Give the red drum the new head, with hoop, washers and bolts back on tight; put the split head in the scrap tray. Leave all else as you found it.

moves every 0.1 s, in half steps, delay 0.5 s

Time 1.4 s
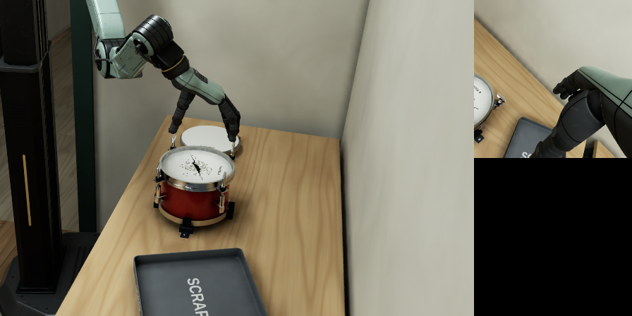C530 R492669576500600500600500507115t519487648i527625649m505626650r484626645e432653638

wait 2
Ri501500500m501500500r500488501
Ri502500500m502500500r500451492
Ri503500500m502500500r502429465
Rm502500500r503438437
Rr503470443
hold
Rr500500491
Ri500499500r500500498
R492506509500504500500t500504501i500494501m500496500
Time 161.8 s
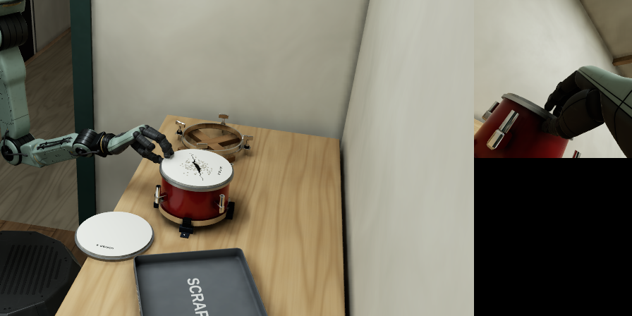C530 R466727643583540462536408483015t519540650i531574650m508575650r486548579e338767708

R522488488503500506500t501513496i500495498m499495498r500501497
R528494488
R532500487i499494498r500501497
R534504485
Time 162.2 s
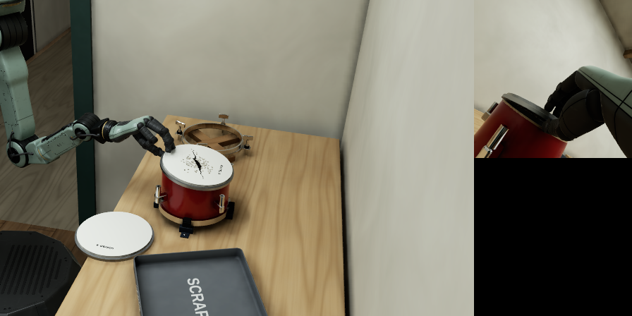C530 R467721642578551464546414479013t519541650i530573650m508573649r486548575e345766704

R534508485r500501497
R528510488499500499500
R521510490498500496500
R515510493r500502499
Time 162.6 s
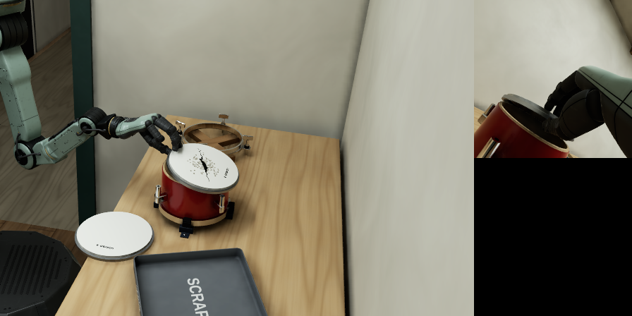C530 R472719640576554465549416477012t519542649i531574650m508573649r486549571e352764699

R510508496
R504504498
hold
hold
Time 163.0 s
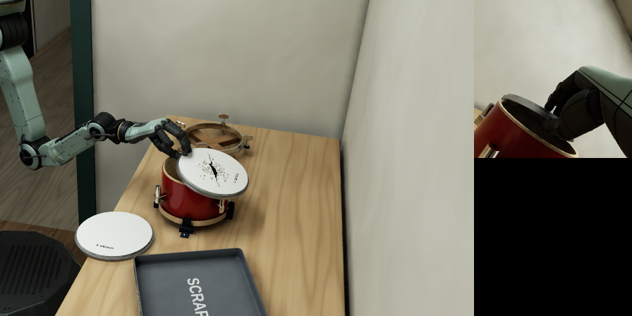C530 R479721637577553465549415478012t519542649i530574650m508574649r486550568e357763697

Rt500506498i500497499m500497499
Rt500499500i500499500m500499500
Ri500501500m500501500
hold
Rt500500499i500502500m500502500
Ri500502500m500502500
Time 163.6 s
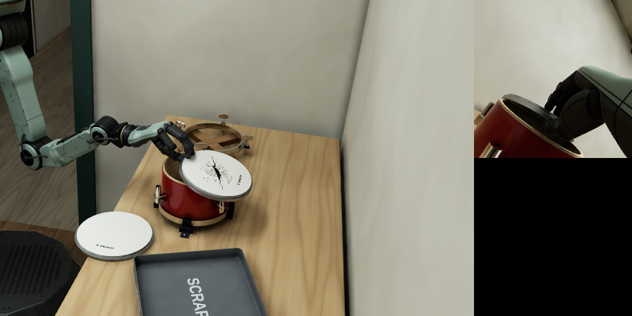C530 R481722636577552464548415478012t519542649i530574650m508574649r486552567e358763696

Rt500495500i500505500m500506500r500500501
Rt500489500i500508500m500509500r500498505
Ri500509500m500509500r500499506
Ri500505500m500505500r500499506
Rm500501500r500499506
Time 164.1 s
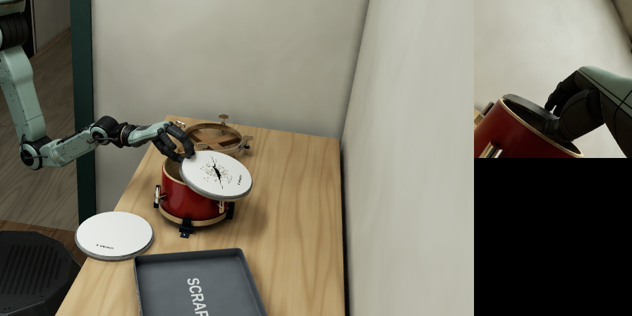C530 R481722636577553465548415478016t519540649i530575650m508575649r486552567e358763696

Rt501496500i500499500m500498500r500499505
Ri500498500r500498505
R500504500t501495500
R500504500500500503500
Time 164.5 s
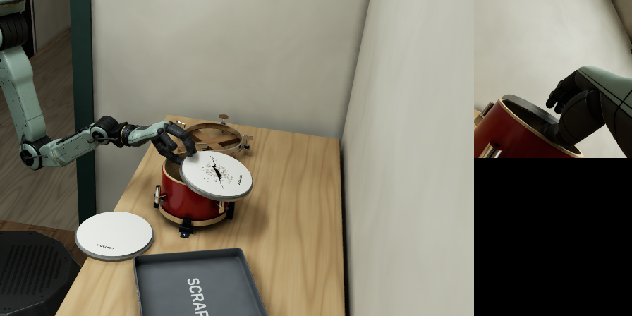C530 R481722636577553465548415478033t519532649i530584650m508584649r486551572e358763696

R503504500503500508500t500494500
R508502497504500510500
R515500493504500510500t500493500
R522500488503500508500t500496500
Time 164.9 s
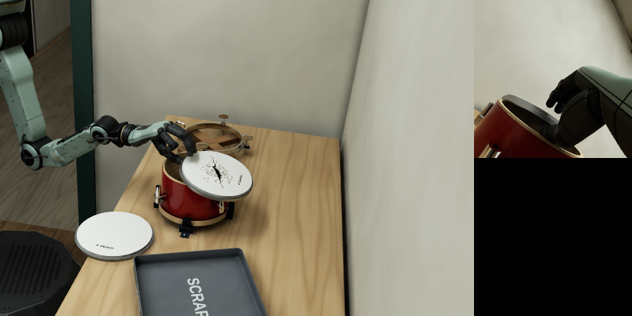C530 R481722636577553465548415478032t519532648i530583650m508583649r486549579e358763696

R527498487503500506500t500499500
R520498491t500503500
R508498497
Rt500503500
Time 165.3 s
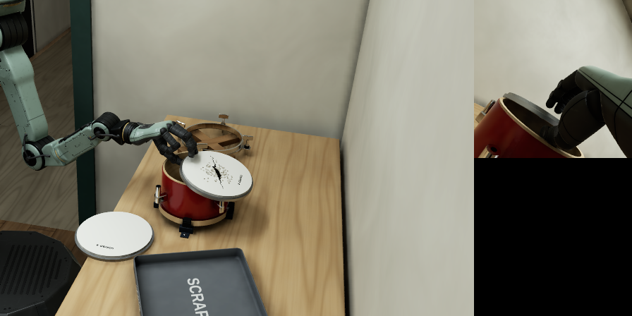C530 R482722635574558466553419476036t519528648i530583650m508583649r486548580e360762695

hold
R500500500
Rt500502500i500497500m500497500
Rt500503500i500496500m500496500
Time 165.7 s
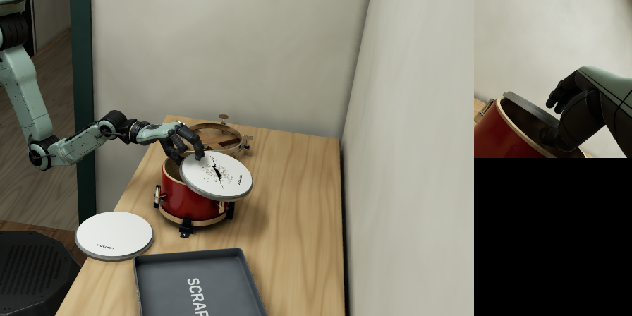C530 R487722633572561467556421474037t520527648i530583650m508583649r486548580e366760692

R499498501i500496500
R496498502499500499500t500503500i500496500m500496500
R494498503498500496500t500503500i500496500m500496500
R496498502498500496500i500496500m500496500
R496500502498500496500t500503500i500496500m500496500
R499500501498500496500t499503500i500496500m500496500
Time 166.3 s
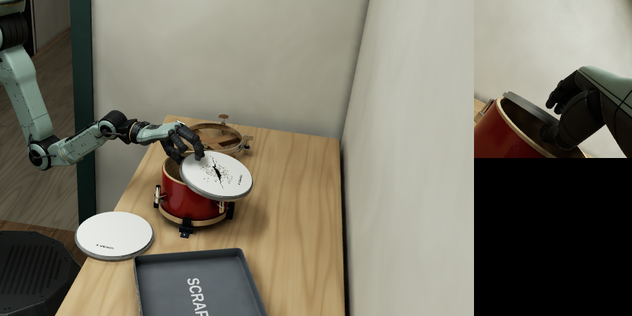C530 R487722633572561467556421474031t520530648i530581650m508581649r486548580e366760692

R499498501498500496500t499503500i500495500m500496500
Rt500504500i500495500m500496500
Rt500504500i500495500m500496500
Rt500499500i501500500m500496500
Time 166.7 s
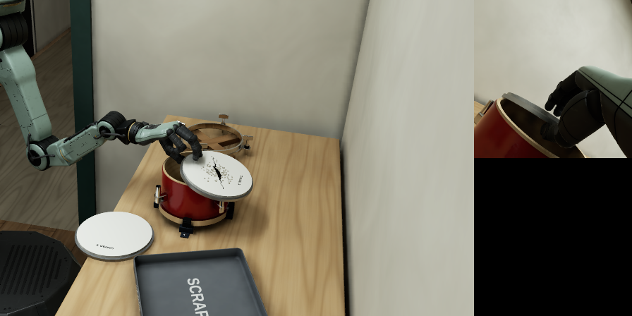C530 R486722633573559467554420475023t520533648i530576650m508576649r486548580e365760692

Rt501505499i500497499m500498499
Rt502519494i498491496m500493496r500500497
Rt503531489i497485495m499488494r500500496
Rt503533487i497483493m499486493
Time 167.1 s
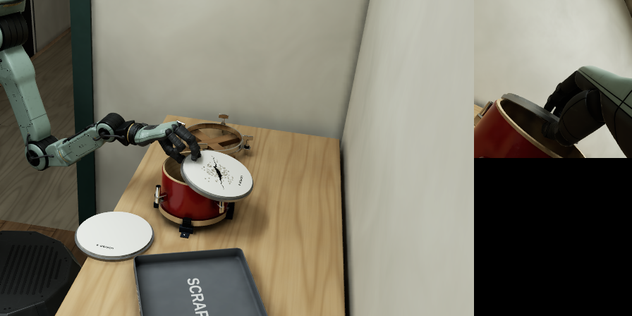C530 R486721633575557466552418476016t519536648i530571650m508571650r486548580e364761693

Rm499485493r500500496
Rt504529489i497482493
Rr500500497
Rr500501497
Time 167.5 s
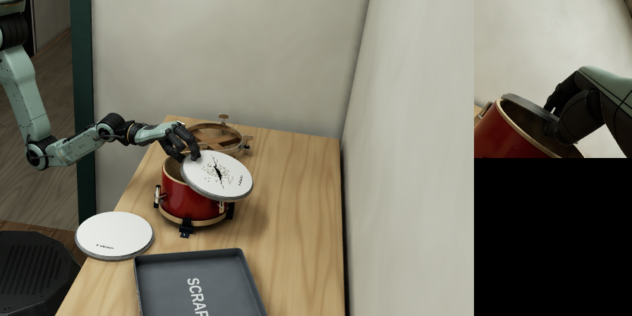C530 R486721633575557466552418476012t520538648i531569650m508570649r486548578e364761693

R500502500
R500494500500500503500t503529488r500501497
R500482500500500500500
R501472499499500499500m499485492r500501497
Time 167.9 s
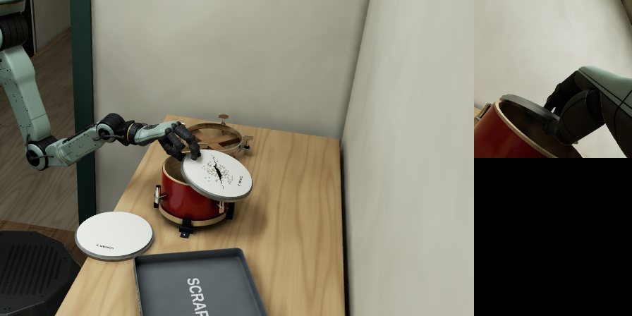C530 R486721633575556466551417476010t520540648i531569650m508570649r486548574e363761693

R503460500499500499500
R504450498499500499500t503525490i496482492m499485492r500502498
R504440498
R504430498t502520492m499487494
